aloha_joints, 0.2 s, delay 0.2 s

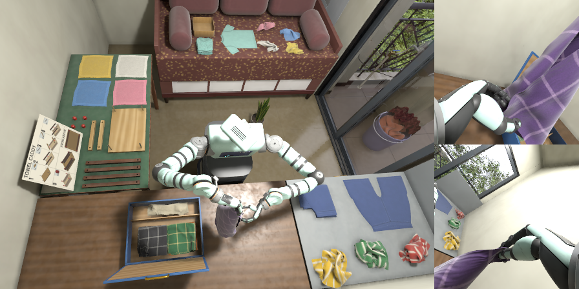R joints 121 72 -53 91 130 -64 13, 528 -89 561, 42 40 -81, 36 75 56, 0, tips 13 39 105, 20 44 106, 3 39 106. L joints 84 65 -61 124 63 -27 136, 489 -21 298, -18 -96 -21, -97 14 17, 34, tips 13 -16 104, 18 -63 105, 3 -63 105. Torso joints 165. Base. Camera 715 -296 1580, -44 13 -89, 10 99 9
[1.471, 1.142, -1.057, 2.162, 1.095, -0.480, 2.368, 0.43, 0.013, -0.016, 0.104, 0.018, -0.063, 0.105, 0.003, -0.063, 0.105, 2.111, 1.253, -0.927, 1.580, 2.271, -1.124, 0.234, 0.00, 0.013, 0.039, 0.105, 0.020, 0.044, 0.106, 0.003, 0.039, 0.106, 0.165, 0.000, 0.000, 0.000]

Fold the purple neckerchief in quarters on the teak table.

[1.467, 1.114, -1.045, 2.160, 1.075, -0.507, 2.394, 0.43, 0.013, -0.016, 0.104, 0.018, -0.063, 0.106, 0.003, -0.063, 0.105, 2.110, 1.253, -0.926, 1.580, 2.271, -1.124, 0.234, 0.00, 0.015, 0.058, 0.097, 0.017, 0.032, 0.101, 0.004, 0.033, 0.102, 0.165, 0.000, 0.000, 0.000]
